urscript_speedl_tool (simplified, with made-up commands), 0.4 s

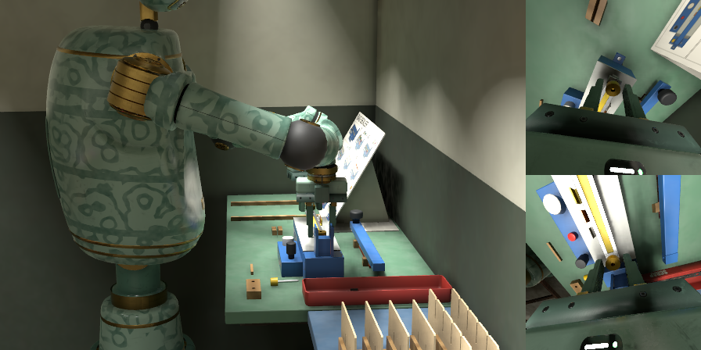R 123 506 1727, -1 100 0, 100 1 -5, 35. L 114 507 1965, 0 100 1, 96 0 27, 35. Base. Camera 1425, 0 21 98, 100 1 0

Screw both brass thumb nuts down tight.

right: speedl(in_tool([0.001, 0.001, 0.001, 0.00, 0.00, -0.45]), a=5)
right: rq_move(173)
left: speedl(in_tool([0.000, 0.001, 0.000, 0.00, 0.00, -0.45]), a=5)
left: rq_move(173)
set_base([0.000, 0.000, 0.000])
